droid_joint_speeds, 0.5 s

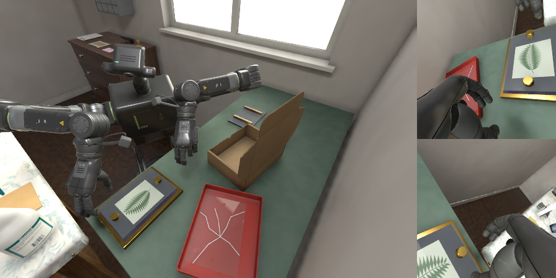R joints 154 39 -114 106 89 -92 94, 548 -211 103, 0 0 -100, 82 -57 0, 62, tips 15 8 124, 23 85 125, 6 86 125, -10 40 66, -22 39 59. L joints 141 39 -91 116 93 -74 56, 478 62 101, 0 0 -100, -90 43 0, 38, tips 15 -20 124, 24 -73 126, 6 -73 125, -10 -40 66, -21 -39 60. Torso joints 107. Base. Camera 934 -32 605, -67 28 -68, 40 92 -1

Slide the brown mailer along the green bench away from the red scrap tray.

[-0.12, 0.25, 0.24, 0.07, -0.03, 0.18, -0.66, 0.35, 0.000, 0.000, 0.000, 0.000, 0.000, 0.000, 0.000, 0.000, 0.000, 0.000, 0.000, 0.000, 0.000, 0.000, 0.000, 0.17, -0.06, -0.11, 0.01, -0.02, -0.38, 0.71, 0.61, 0.000, 0.000, 0.000, 0.000, 0.000, 0.000, 0.000, 0.000, 0.000, 0.000, 0.000, 0.000, 0.000, 0.000, 0.000, 0.003, 0.000, 0.000, 0.000]
